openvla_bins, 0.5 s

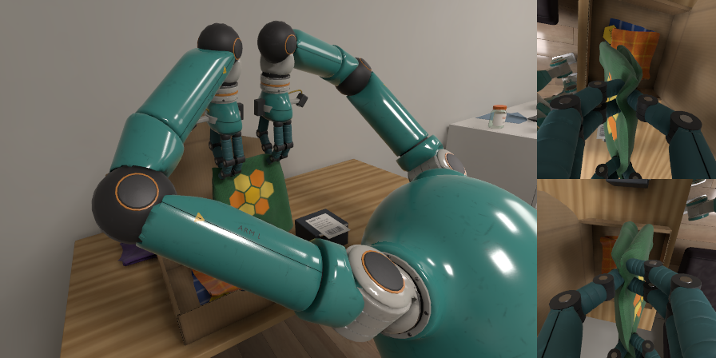R 8 -54 690, -3 85 52, 59 44 -68, 0, tips 0 -10 145, 12 7 146, -12 7 147. L -90 -21 632, -4 85 52, -58 -44 68, 0, tips 0 8 145, 12 -9 146, -12 -10 146. Base. Camera 1362, -9 -92 -39

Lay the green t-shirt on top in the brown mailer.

100 148 108 129 145 132 0 128 128 128 128 128 128 128 128 128 94 146 115 128 146 132 0 128 128 128 128 128 128 128 128 128 128 128 128
